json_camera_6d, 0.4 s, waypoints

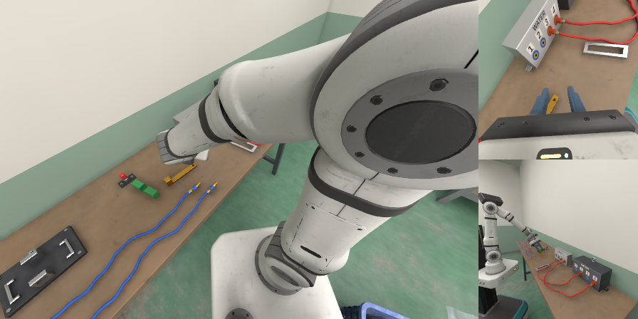R -150 -33 604, -4 -2 100, 97 22 4, 37. Base. Camera 561, 0 -62 -79
{"arm": {"position": [-0.150, -0.033, 0.604], "rotation": [0.220, -0.975, -0.015, 0.975, 0.219, 0.040], "gripper": 0.037}, "base": [0.000, 0.000, 0.000]}

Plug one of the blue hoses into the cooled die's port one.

{"arm": {"position": [-0.189, 0.079, 0.546], "rotation": [0.406, -0.893, -0.195, 0.836, 0.449, -0.316], "gripper": 0.037}, "base": [0.000, 0.000, 0.000]}
